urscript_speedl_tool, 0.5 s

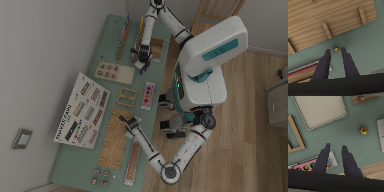R 28 1088 576, 0 100 0, 64 0 77, 32. L -30 1148 155, 0 100 0, 43 0 90, 30. Base. Camera 1191, 3 94 33, 100 -3 0

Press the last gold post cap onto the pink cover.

speedl(in_tool([0.000, 0.000, 0.000, 0.00, 0.00, 0.00]), a=5) # right
rq_move(192) # right
speedl(in_tool([0.001, 0.003, 0.048, 0.00, 0.00, 0.00]), a=5) # left
rq_move(196) # left
set_base([0.000, 0.000, 0.000])
